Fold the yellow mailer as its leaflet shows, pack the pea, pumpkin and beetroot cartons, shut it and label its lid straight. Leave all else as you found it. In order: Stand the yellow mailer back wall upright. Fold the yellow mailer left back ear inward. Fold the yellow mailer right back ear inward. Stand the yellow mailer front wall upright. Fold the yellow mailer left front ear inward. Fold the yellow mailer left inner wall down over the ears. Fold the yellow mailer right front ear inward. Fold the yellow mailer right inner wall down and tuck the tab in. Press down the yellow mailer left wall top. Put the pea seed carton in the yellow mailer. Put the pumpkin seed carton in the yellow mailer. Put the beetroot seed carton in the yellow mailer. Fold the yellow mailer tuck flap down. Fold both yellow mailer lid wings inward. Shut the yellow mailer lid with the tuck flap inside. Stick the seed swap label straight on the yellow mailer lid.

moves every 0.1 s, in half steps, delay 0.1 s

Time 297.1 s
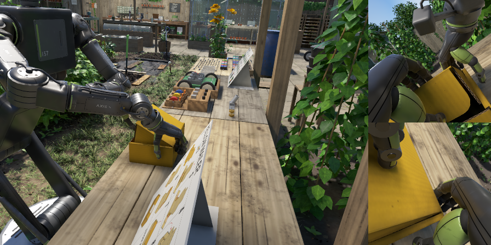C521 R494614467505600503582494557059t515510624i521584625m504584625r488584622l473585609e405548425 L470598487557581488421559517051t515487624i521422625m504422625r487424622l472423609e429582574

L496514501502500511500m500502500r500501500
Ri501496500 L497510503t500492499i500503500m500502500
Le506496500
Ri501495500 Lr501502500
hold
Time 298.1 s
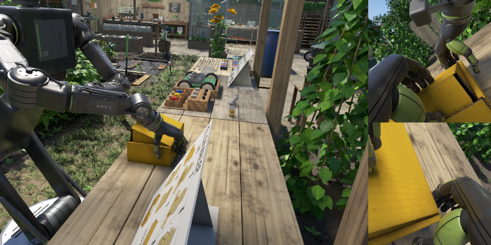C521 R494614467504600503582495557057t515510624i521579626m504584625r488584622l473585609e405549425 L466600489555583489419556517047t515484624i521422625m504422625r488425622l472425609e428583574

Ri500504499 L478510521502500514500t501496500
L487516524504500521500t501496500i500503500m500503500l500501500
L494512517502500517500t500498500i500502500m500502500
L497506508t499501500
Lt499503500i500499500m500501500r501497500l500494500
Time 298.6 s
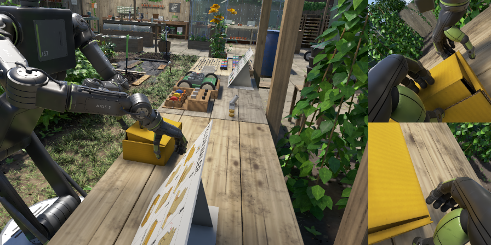C521 R494614467504600503582495557058t515510624i521583625m504584625r488584622l473585609e405549425 L461603492545589490413546519043t516480624i521424625m504422625r487425621l472426609e427585577

hold
Li500499500
Lm499502499l500499500
L500498503t500501500
Lm499503499
L500500503m500503500
hold
Lm500503500
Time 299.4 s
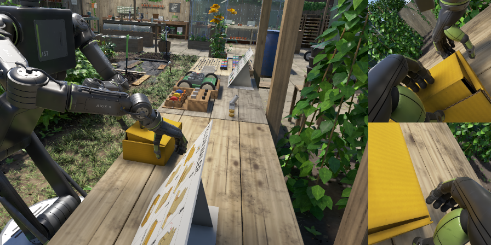C521 R494614467504600503582495557058t515510624i521583625m504584625r488584622l473585609e405549425 L461603493544589490413546519046t515483624i521423625m504422625r488423621l472420609e426585578

Lm500503500
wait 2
L498504504
L498508504
L498512504501498501500m500503500
L498512504
L500512506500500503500
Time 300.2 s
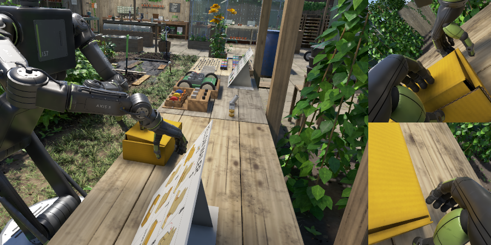C521 R494614467504600503582495557058t515510624i521583625m504584625r488584622l473585609e405549425 L461604493544589491413545518046t515484624i521423625m504423625r488423621l472420609e426585578

L500512506
L500512506500500503500
L498512504
L498510504m500501500
L500512506
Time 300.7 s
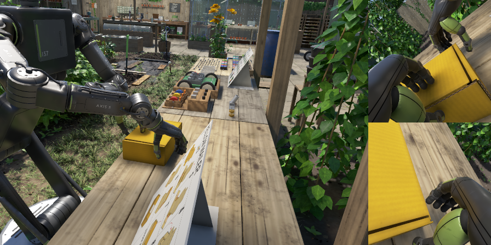C521 R494614467504600503582495557058t515510624i521583625m504584625r488584622l473585609e405549425 L461608494543590491412544519046t515484624i521423625m504424625r488423621l472420609e425586579

L500512506500500503500
L500512506
L500514506m499500501
L500498503500500500500m499501501
hold
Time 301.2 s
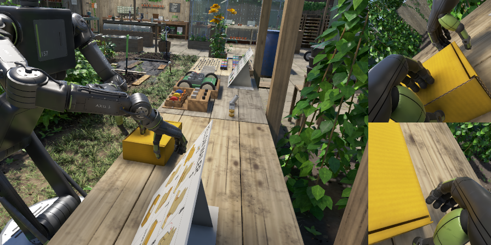C521 R493614467505600503582494557058t515510624i521583625m504584625r488584622l473585609e405549425 L461609494543590490412544519046t515484624i521423625m504422625r488423621l472420609e424586580

hold
hold
hold
Lm500499501
R499496501
R503470500 L499480501501498501500
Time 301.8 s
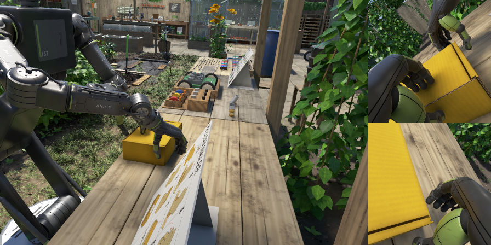C521 R494614467504600503582495557058t515510624i521583625m504584625r488584622l473585609e405548425 L461609494543590490412544519046t515484624i521423625m504424625r488423621l472420609e425586580

R510436499 L500456503
R511420495500494497500 L502444514499510501500
R507424487499486493500 L505452534500524500500m500500499
R503434480499478487500 L507458545499532499500e532470583
R502442473499472484500 L511460550499534499500e533460593
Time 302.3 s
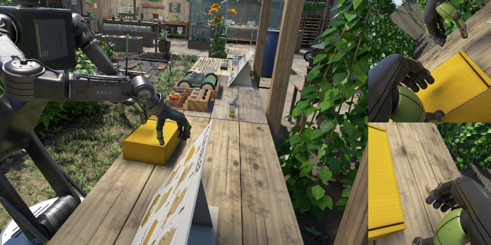C521 R497596464510599504576490565058t515510624i521583625m504584625r488584622l473585609e404542422 L463597499541590485415543531046t515484624i521423625m504423625r488423621l472420609e430582589

R501450469498470483500 L511462550500534500500e524454595
R502452468499468482500 L510462548500534500500e518448595
R499466476499478487500 L506472533500524500500
R497484491500490494500 L501488516500510500500
hold
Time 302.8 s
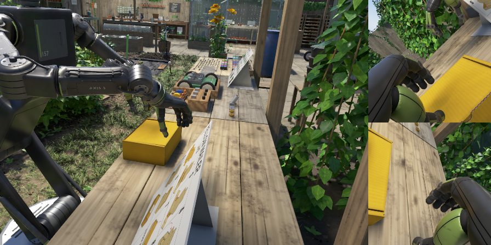C521 R498587457521598506559483579058t515510624i521583625m504584625r488584622l473585609e402541420 L465590509536590476425543550046t515484624i521423625m504423625r488423621l472420609e434572608

hold
hold
hold
B500499501
B500494506
B501486514
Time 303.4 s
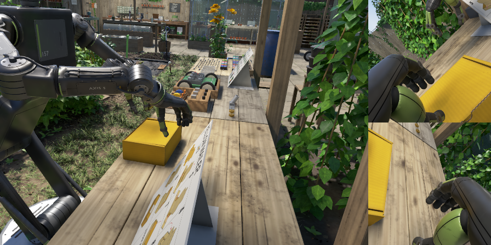C521 R498586457521598506558483579058t515510624i521583625m504584625r488584622l473585609e402541420 L465590509536590476425543550046t515484624i521423625m504423625r488423621l472420609e434572608

B502478524
R496500493500500500500 B504469533
B504462540
B505455548
R499498499 B506450554
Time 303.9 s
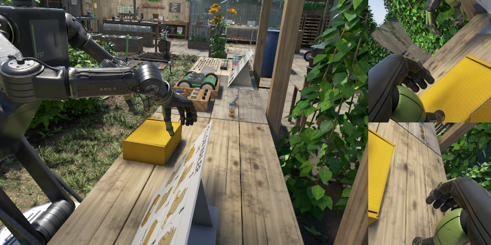C521 R502586459520598508550483585058t515510624i521583625m504584625r488584622l473585609e411541412 L465590507538590480420543542046t515484624i521423625m504423625r488423621l472420609e424572602

B507445559
B508442562
B508438565
B509437567
B509437567
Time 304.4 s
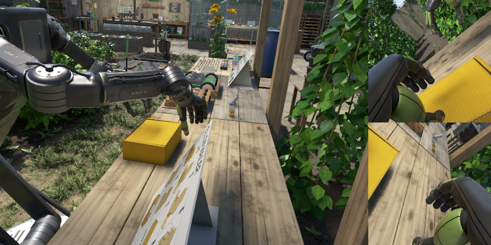C521 R512586464518598512530483594058t515510624i521583625m504584625r488584622l473585609e435541397 L465590502542590489413543523046t515484624i521423625m504423625r488423621l472420609e404572586

B508439566
B508441563
B507445559
B506450554
B505455549
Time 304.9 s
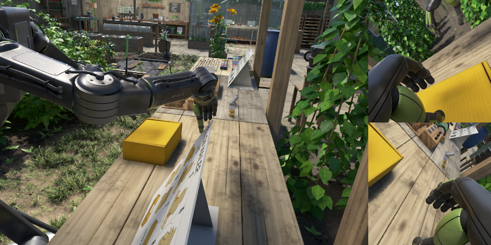C521 R522587470514598516506483598058t515510624i521583625m504584625r488584622l473585609e463541388 L467590496543590499410543502046t515484624i521423625m504423625r488423621l472420609e387572563

B505460542
B504468534
B503476526
B501485516
B500493507
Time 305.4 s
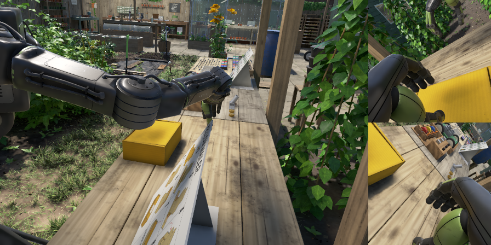C521 R528587476511598518491483598058t515510624i521583625m504584625r488584622l473585609e480541385 L469590493542590506410543488046t515484624i521423625m504423625r488423621l472420609e379572548

hold
hold
hold
hold
hold
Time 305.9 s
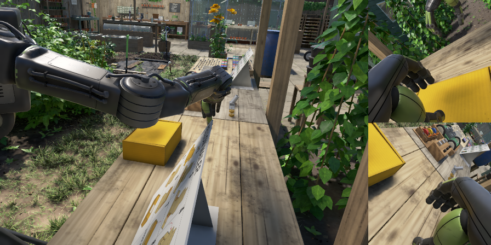C521 R527586477511598518490483598058t515510624i521583625m504584625r488584622l473585609e482541385 L468590493543590506411543487046t515484624i521423625m504423625r488423621l472420609e379572546

hold
hold
hold
R514494462489490497500t500510500i500490500m500490500r500491500l500491500 L504498510501510510500t500495500i500505500m500505500r500504501l500504500
R531490422480478494500t500513500i500488500m500488500r500488500l500488500 L512496519502520523500
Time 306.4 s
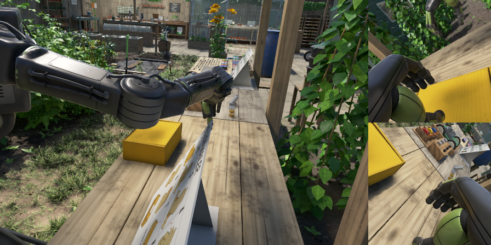C521 R527587476511598517489484598058t515510624i521583625m504583625r488583622l473585609e482541385 L469590493542591506410542488046t515483624i521423625m504423625r488423621l472420609e379572546

R538488406476474492500t500512500i500488500m500488500r500488500l500489500 L515494522502524526500i500505500m500505500r500505500l500504500
R537490408476474492500t500509500i500495500m500495500r500495500l500496500 L514494520502524526500t500496500i500504500m500505500r500505500l500504500
R537488408476474492500t500502500i500496500m500495500r500495500l500496500 L514494520502524526500i500504500m500505500r500505500l500504500
R534488408476474492500t500503500 L514494520502524526500t500497500i500504500m500505500r500505500l500504500
R530496406478472491500m500499500e504474504 L514494520502524526500t500496500i500504500m500505500r500505500l500505500
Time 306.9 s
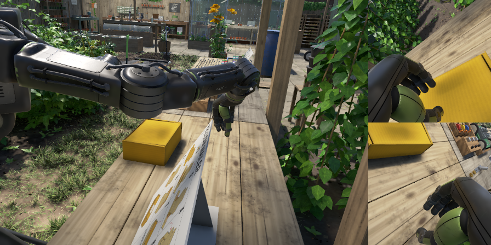C521 R540584447517599498463509593029t515524624i521568625m504568625r488569622l472571609e483534384 L473590499517599501402517512030t515477624i521431625m504432625r488431622l473428609e385557554

R523504404479472489500t500507498i499496499m500498499l500499500e503476492 L514494520502524526500i500504500m500505500r500505500l500505500
R518508403482472490500t500502500i500499500m500499500 L512494519502524526500t500496500i500504500m500505500r500505500l500505500
R514512401483470488500t500499500 L512496519501524524500t500496500i500504500m500505500r500505500l500505500
R514514399485468487500 L514500520498528513500t500496500i500505500m500505500r499505500l500505500
R513514400486468488500i500501500 L513502523496530501500t500496500i500505500m500505500r500505500l500506500
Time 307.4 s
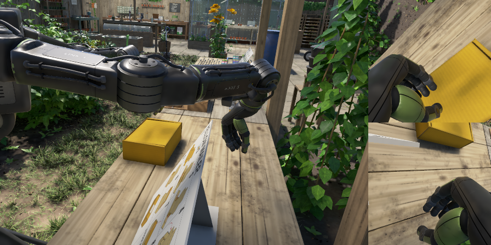C521 R546587420529595488441528576025t515527624i521567625m504567625r488568622l472570609e483531377 L476589505497600501406497535017t516471624i521438625m504440625r488439622l473436609e392549555

R513514400486470488500 L515504527495532494500t499496500i500505500m500505500r500505500l500506500
R513514400486470488500 L515506530495534491500t499496500i500505500m500505500r500506500l500506500
R511514401485468487500 L513508529493534490500t500495500i500505500m500505500r500506500l500506500
R510514400485468487500 L515506527493534490500t500495500i500505500m500505500r500505500l500506500
R491510404485470487500e478494439 L516506526495534491500t500495500i500505500
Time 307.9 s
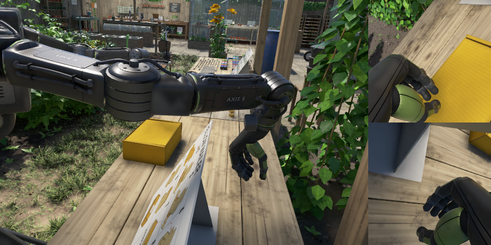C521 R550591395542590487427542554026t515526624i521567625m504567625r488568622l472570609e481531369 L481591512502600496419504559004t515465624i521445626m504447626r488447622l472444610e391549555

R469506406483472485500e466490411 L516508526493534493500t500495500i500504500
R456502407483472485500 L515506527493534493500t500495500
R452504405483472485500 L515506527495534491500
R453502409483472485500 L515506527493534490500t500495498i499504498m500501499
R456504415483474488500 L513506526493532490500t501492497i499506498m500502499
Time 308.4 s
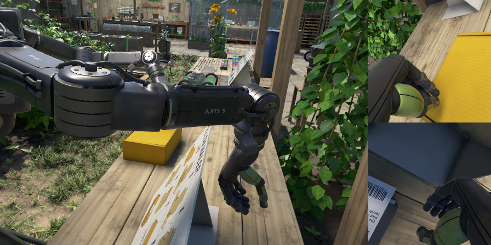C521 R542593369557581488423558525026t515526624i521567625m504567625r488568622l472570609e470529346 L486593518506599488443514581000t515460625i521448626m504450625r488449622l473447610e396551551

R473502448490484493500 L508504517497520494500
Lt501497499i500503499m500501500
hold
hold
hold
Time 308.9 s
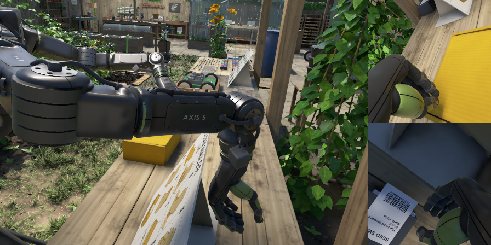C521 R538593360562578489423563514026t515526624i521567625m504567625r488568622l472570609e461528336 L488594521508598485453517587000t515459624i521449626m504451625r488449622l473447609e401551547

hold
L496496498
R496494501
hold
hold
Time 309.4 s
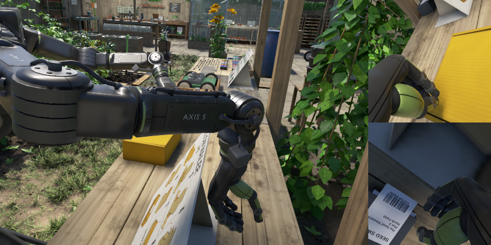C521 R538593360562578489423563514026t515526624i521567625m504567625r488568622l472570609e461528336 L488594521508599485453517587000t515459624i521449625m504451625r488449622l473447609e401551547

R497498500
hold
R493506490500498503500
R485518473501498507500
R478528463502500511500
R477532461501500513500
R481532468501498513500
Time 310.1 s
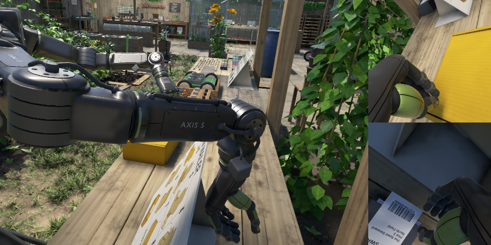C521 R535597355558581490420559514026t515526624i521567625m504567625r488568622l472570609e460528335 L488594521508599485453517587000t515459624i521449625m504451625r488449622l473447609e401551547

R487530477501498510500
R496526484501500504500
R506518489500500497500
R513510490497500491500
R517502495498500489500
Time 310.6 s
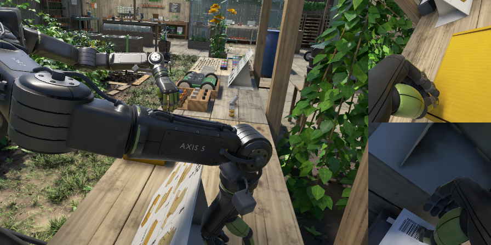C521 R533605349553585491417553514026t515526624i521567625m504567625r488568622l472570609e461530335 L488594521508599485453517587000t515459624i521449625m504451625r488449622l473447609e401551547

R513498499499500490500
hold
hold
hold
R499496501t500504500i500496500m500495500r500495500l500495500
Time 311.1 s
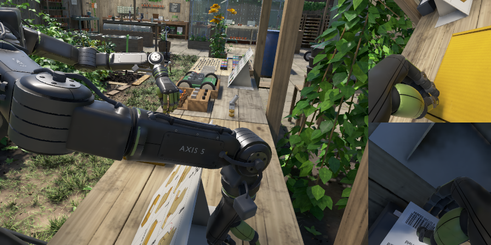C521 R536606348558581490420558513026t515526624i521567625m504567625r488568622l472570609e461531335 L488594521508599485453517587000t515459624i521449625m504451625r488449622l473447609e401551547

R500496500
Ri500496500m500495500r500495500l500494500
Rt500503500i500496500m500495500r500495500l500494500
Rt500503500i500496500m500495500r500495500l500494500
Rt500503500i500496500m500495500r500495500l500494500
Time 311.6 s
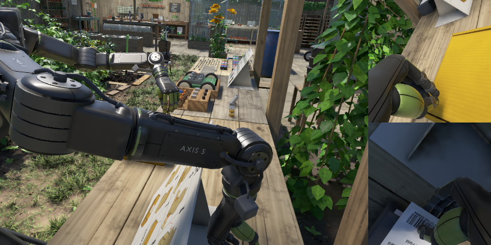C521 R537606348558581490420558513015t515531624i521562625m504560625r488561622l472562609e461531336 L488594521508599485453517587000t515459624i521449625m504451625r488449622l473447609e401551547

Rt499504500i500496500m500495500r500495500l500494500
Ri500496500m500495500r500495500l500494500
Rt500504500i500495500m500494500r500495500
Rt500504500i500495500r500496500
Rt500504500i500495500
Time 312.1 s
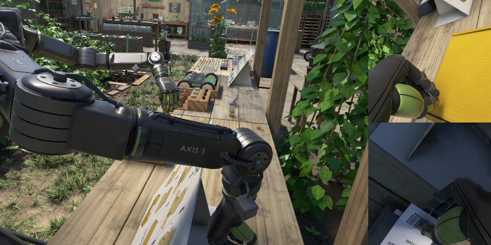C521 R537606348558581490420558513004t515535624i521556625m504553626r488554622l472554610e461531336 L488594521508599485453517587000t515459624i521449625m504451625r488449622l473447609e401551547

Rt500502500i500499500r500495500l500496500
Rt501506498i500499499m501497498
Rt501510497i499497498m501496498
Rt501511496i499496498
Rt501511496i499495498m500495497l501499500
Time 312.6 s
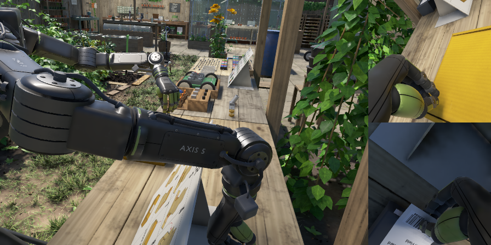C521 R537606348558581490420559513000t515537624i521552625m504551626r488548622l472550610e461531336 L488594521508599485453517587000t515459624i521449625m504451625r488449622l473447609e401551547

Rm500495498
Ri500496499
hold
hold
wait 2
R497496500
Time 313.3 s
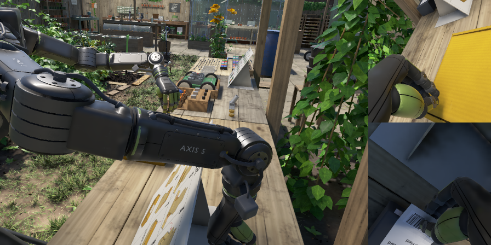C521 R537606348558581490420559513000t515538624i521552625m504550626r488547622l473549610e461531336 L488594521508599485453517587000t515459624i521449625m504451625r488449622l473447609e401551547

R497494500
R499486501
R500476500500502497500
R500468500499502496500
R500464500499500496500
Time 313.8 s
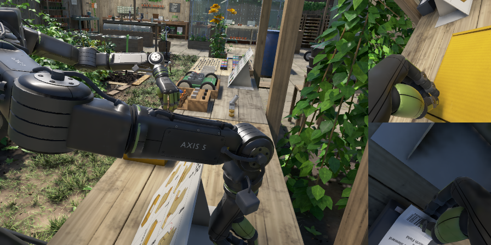C521 R537603348559580490421560514000t515539624i521551625m504550626r488547622l473549610e461530335 L488594521508599485453517587000t515459624i521449625m504451625r488449622l473447609e401551547

R503464500500500494500
R508462500500500492500
R510462499497500491500
R510462499497500491500
R510460499499500490500
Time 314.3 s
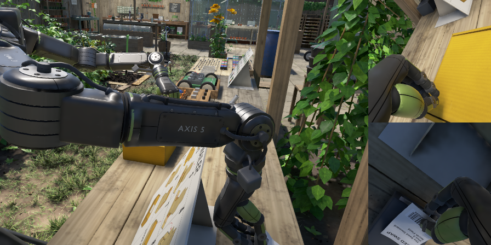C521 R540593347563576489425564513000t515539623i521552625m504549625r488547622l473549610e459528333 L488594521508599485453517587000t515459624i521449625m504451625r488449622l473447609e401551547

R508456500498500489500
R508450503498500486500
R507442504496500484500
R504452504499500487500
R501476504499500493500
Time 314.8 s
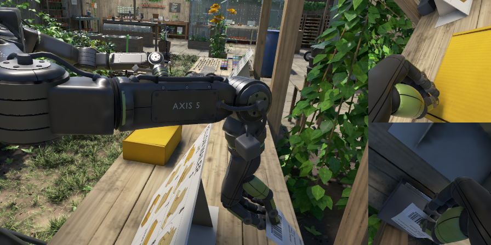C521 R543580348572568488433573511000t515539623i521552625m504549625r488547622l473549610e457525331 L488594521508599485453517587000t515459624i521449625m504451625r488449622l473447609e401551547

R499492501
R499498501500500500500
hold
hold
hold
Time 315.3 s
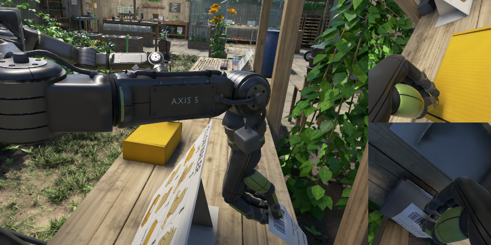C521 R544579348573567488434574511000t515539623i521552625m504549625r488547622l473549610e456525331 L488594521508599485453517587000t515459624i521449625m504451625r488449622l473447609e401551547

Re503492500
hold
Re503488503 Le503502497
Rt500508497i500496498m500496498 Le501496501
Re503488503 Le501494501
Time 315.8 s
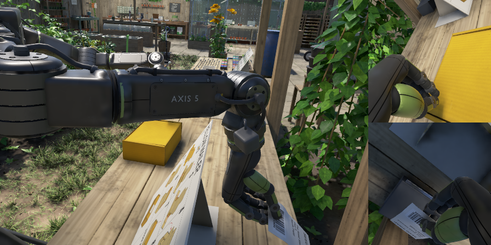C521 R544579348573567487434574511000t515539623i521552625m504549625r488547622l473549610e456523331 L488594521508599485453517587000t515459624i521449625m504451625r488449622l473447609e401551547

hold
Re504484504 Le503500497
hold
R499494501e504486504 Le503500497
Re504488504
